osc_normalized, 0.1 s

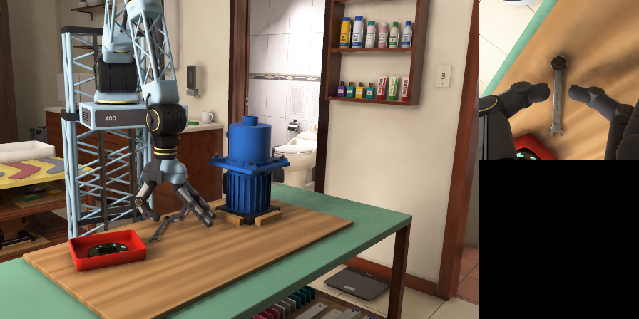R 606 -30 827, -1 -2 -100, 57 82 -2, 24, tips 0 -25 158, 30 125 157, 0 23 161, -30 125 157. Base. Camera 1687 -441 1240, -84 50 -21, 51 86 2

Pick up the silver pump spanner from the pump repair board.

[0.000, -0.002, -0.025, 0.000, 0.000, 0.000, 0.68, 0.000, 0.000, 0.000, 0.000, 0.000, 0.000, 0.000, 0.000, 0.000, 0.000, 0.000, 0.000, 0.000, 0.000, 0.000]
